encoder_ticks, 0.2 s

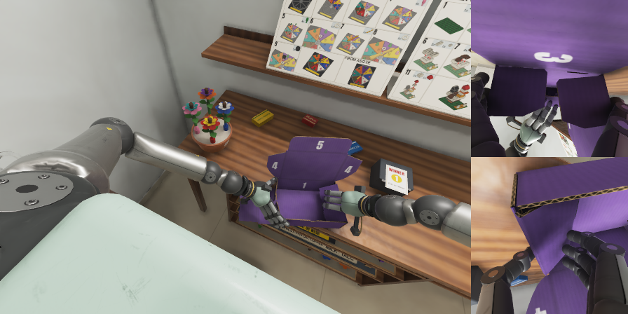R joints 79 51 -115 107 -27 -20 23, 542 -174 823, 39 32 -86, -37 91 17, 38, tips 0 -28 144, 23 34 146, 0 27 146, -23 27 146. L joints 52 46 -103 104 -2 -7 -37, 459 5 799, 31 -76 -58, 92 39 -1, 126, tips 0 94 132, 23 -89 137, 0 -90 136, -23 -92 135. Torso joints 784. Base. Camera 118 33 1500, 52 26 -81, 44 -90 0
2943,2631,735,3260,1741,1817,2305,38,0,-28,144,23,34,146,0,27,146,-23,27,146,2637,2566,872,3230,2029,1966,1627,126,0,94,132,23,-89,137,0,-90,136,-23,-92,135,784,0,0,2048

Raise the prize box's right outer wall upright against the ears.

2911,2619,695,3280,1844,1683,2229,24,0,-26,144,23,27,146,0,27,146,-23,27,146,2639,2560,871,3224,2026,1968,1623,126,0,92,134,23,-89,137,0,-90,136,-23,-90,137,785,0,0,2048
